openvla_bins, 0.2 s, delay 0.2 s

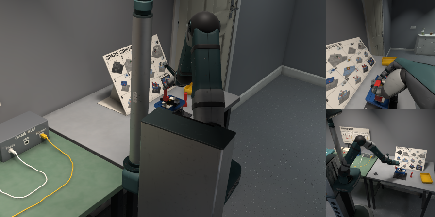R 21 -100 1875, -60 40 69, 59 -36 73, 11, tips 16 28 125, 15 63 125, 7 45 62. Base. Camera 1017, 6 -87 -49

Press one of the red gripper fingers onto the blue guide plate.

127 133 133 128 128 128 0 128 128 128 128 128 128 128 128 128 128 128 128
